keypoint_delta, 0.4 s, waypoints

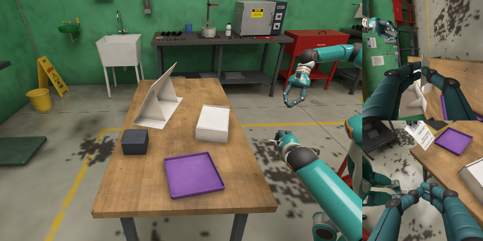R 493 464 851, -38 76 -53, -81 0 59, 0, tips 0 -5 145, 12 4 147, -12 4 146. L 354 485 604, 21 43 88, -10 90 -42, 0, tips 0 5 145, 12 -8 146, -12 -7 146. Base. Camera 1495, -1 54 84, 100 2 0

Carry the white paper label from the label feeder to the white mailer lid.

R500500501504500496496500502t500503499i500498499m500499499 L500500501t500490495i500508497m500508496 B527434551
